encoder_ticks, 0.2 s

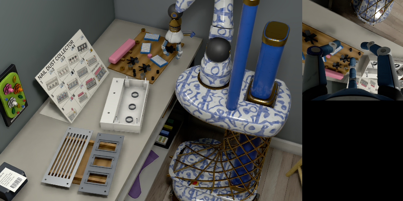R joints -95 -27 -119 138 -42 36 -74, 318 -153 153, 0 0 -100, 12 99 0, 55, tips 0 -42 147, 28 16 147, -28 16 147. Torso joints 580. Base. Camera -215 1414 1462, 28 -65 -71, -92 -38 -1
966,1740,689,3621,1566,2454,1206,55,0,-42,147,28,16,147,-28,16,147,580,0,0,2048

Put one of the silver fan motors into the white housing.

763,1683,599,3564,1518,2445,1362,43,0,-30,147,24,14,146,-24,14,146,580,0,0,2048
